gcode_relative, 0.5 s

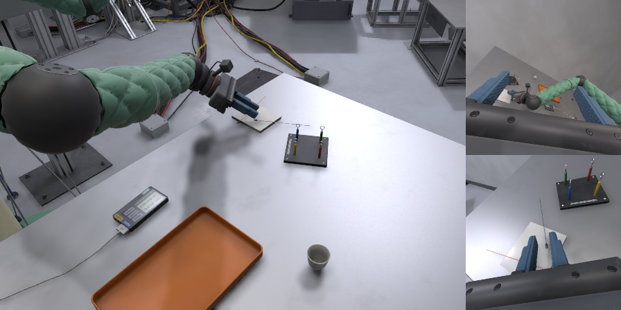R 858 -206 46, 78 -26 -57, -31 -95 0, 21. L 708 160 450, 36 -93 -7, -84 -36 40, 110. Camera 671 -1013 615, 11 74 -66, 98 -19 -5

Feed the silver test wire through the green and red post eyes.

T1 G91 G1 X1.1 Y-1.3 Z-6.8 A0.0 B0.3 C0.0 S21.0
T2 G91 G1 X0.0 Y0.2 Z0.0
